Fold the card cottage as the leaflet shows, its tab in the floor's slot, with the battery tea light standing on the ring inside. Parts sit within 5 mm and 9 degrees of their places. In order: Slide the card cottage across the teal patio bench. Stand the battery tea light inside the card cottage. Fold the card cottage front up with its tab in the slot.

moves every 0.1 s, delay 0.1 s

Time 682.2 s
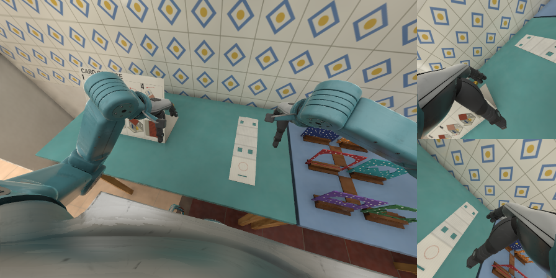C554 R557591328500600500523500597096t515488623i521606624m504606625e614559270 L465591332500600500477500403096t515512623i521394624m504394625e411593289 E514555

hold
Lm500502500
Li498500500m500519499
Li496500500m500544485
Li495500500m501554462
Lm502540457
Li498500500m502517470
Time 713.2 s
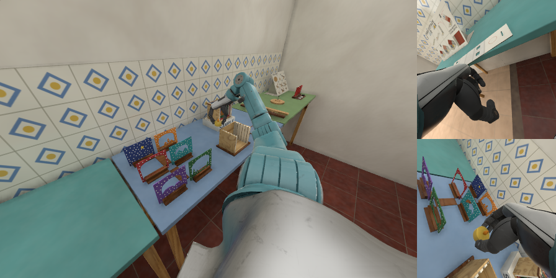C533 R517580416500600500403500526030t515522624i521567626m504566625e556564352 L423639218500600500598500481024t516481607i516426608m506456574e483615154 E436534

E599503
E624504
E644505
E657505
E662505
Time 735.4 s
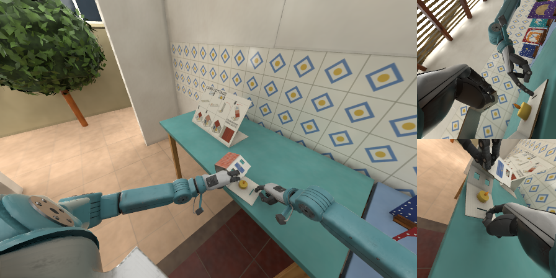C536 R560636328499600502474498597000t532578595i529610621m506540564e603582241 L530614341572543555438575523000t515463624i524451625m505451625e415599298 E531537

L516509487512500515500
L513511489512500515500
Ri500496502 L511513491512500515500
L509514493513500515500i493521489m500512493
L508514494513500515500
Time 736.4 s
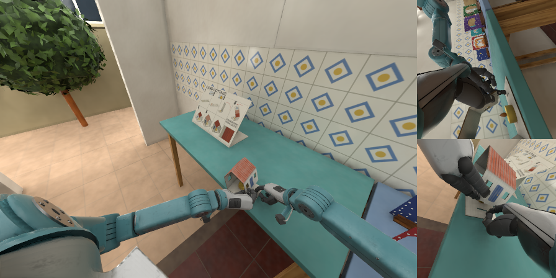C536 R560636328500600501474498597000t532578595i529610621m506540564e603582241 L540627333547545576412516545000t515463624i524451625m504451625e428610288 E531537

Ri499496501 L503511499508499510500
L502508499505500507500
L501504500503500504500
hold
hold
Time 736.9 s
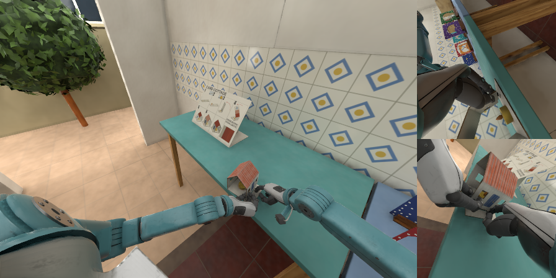C536 R560636328500600501474499597000t532578595i529610621m506540564e603582241 L541631332541543581411499545000t515463624i524452625m504451625e431611287 E531537

Ri500496502
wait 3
Li493522488
hold
hold
L501503500502499502500
L501504500504499504500
L502505499504500505500
L502504500503500504500
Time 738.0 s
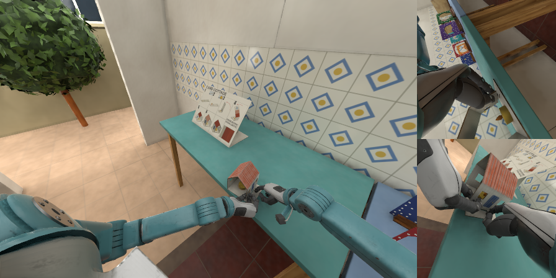C536 R560636328500600501474499597000t532578595i529610621m506540564e603582241 L541632332539541582411494545000t515463624i523451625m504451625e433612286 E531537

L501504500503500504500
Ri499495501 L501504500503500504500
L501505500503500504500
L501505499503499504500t504462479m501511494
L501504500
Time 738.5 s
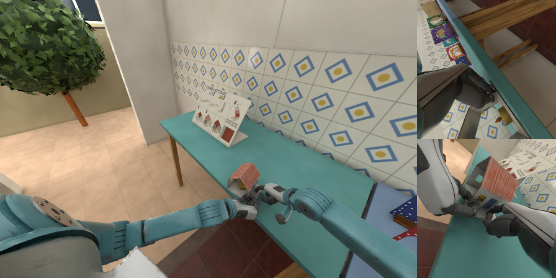C536 R560636328500600501474499597000t532578595i529610621m506540564e603582241 L541634332536540584412486545000t515463624i523451625m504451624e435612286 E531537

Ri500495502 L501504500501500501500
Ri500494502 Lm503511493
hold
Ri500495502
Lt504461479m501509495
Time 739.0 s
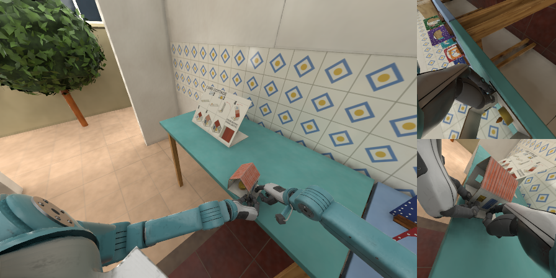C536 R560636328500600501475499597000t532578595i529610621m506540564e603582241 L542634332536538585412484544000t515464624i523452625m504452624e435612286 E531537

hold
Ri500495502
Lt502470487i495517492m499506497
Lt500489497i498506498m499502499
Ri500495502 L500503501t500501500i500499500m500499500
L500502501i500498500m500498500
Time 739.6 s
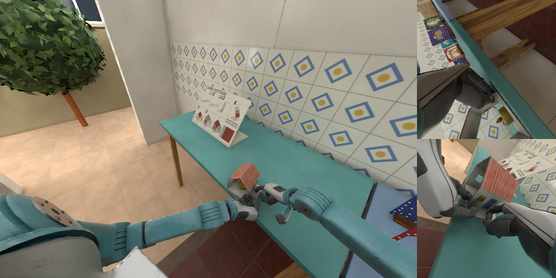C536 R560636328500600501475499597000t532578595i529610621m506540564e603582241 L542634332536538585412484544000t514466625i523452625m505452624e435612286 E531537

Lt500500499i501494502m500497500
L500501501t500500499i501495501m500497500
R501504499 L499500501t501503499i501490500m500492500
R500500501 L496500497t501509500i501484499m500487501
R500495503 L491499491t501510500i501480499m501486501
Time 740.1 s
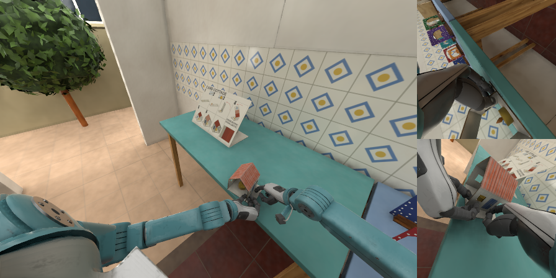C536 R560636328500600501475499597000t532578595i529609622m506540564e603582241 L541634331535539585412484544008t515469624i523447625m505445624e434612285 E531537

R500488500 L483496483t500504500i500480498
R501481495i500499500 L475491478t500499500i500485498
R503473487i500503499 L472484480i500496500
R505468479i500504498e519485487 L474480485i501505502m500499500
R507468475i500504499 L481482491i501508503
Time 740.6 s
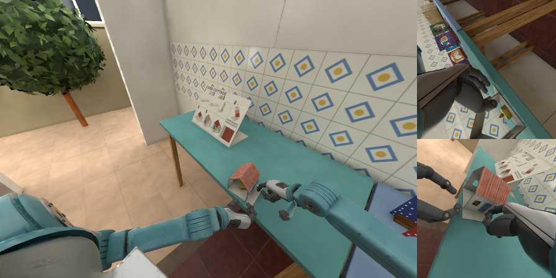C536 R561627324501600500475500597000t532578595i529607623m506540564e608577239 L530629322536539585412484544030t515475624i523425623m506433625e422610279 E531537

R507472475i500502499 L488487495
R505480480 L495493498
R503487487
R502494494
hold
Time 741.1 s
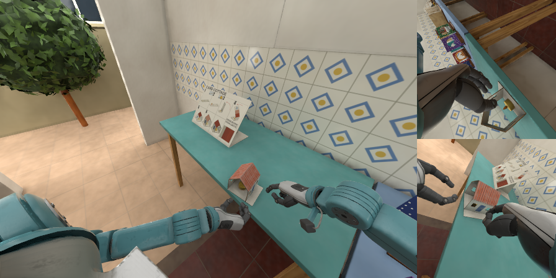C536 R564615314501600500475500597000t532578595i529610621m506540564e614573233 L526624320535539585412484544027t515474624i524432626m506433625e419609279 E531537

hold
hold
hold
hold
hold
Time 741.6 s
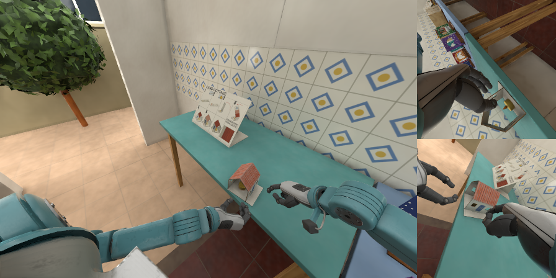C536 R564615314501600500475501597000t532578595i529610621m506540564e614573233 L526624320535539585412484544027t515474624i524432626m506433625e419609279 E531537

hold
hold
hold
hold
hold
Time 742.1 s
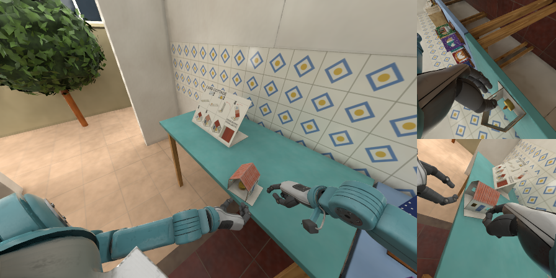C536 R564615314501600500475501597000t532578595i529610621m506540564e614573233 L526624320535539585412484544027t515474624i524432626m506433625e419609279 E531537

done
